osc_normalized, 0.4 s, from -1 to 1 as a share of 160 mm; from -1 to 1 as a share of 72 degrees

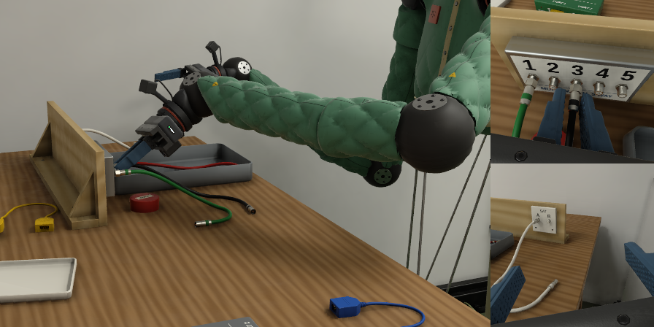R 726 -348 135, 91 41 -7, 41 -87 26, 110. L 896 220 79, 78 24 -58, 17 -97 -18, 17. Camera 977 1632 452, -21 -94 -25, -98 22 0

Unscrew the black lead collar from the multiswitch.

[-0.001, -0.003, -0.002, 0.000, 0.000, 0.000, -1.00, 0.036, 0.003, 0.002, 0.517, 0.092, 0.003, 0.70]
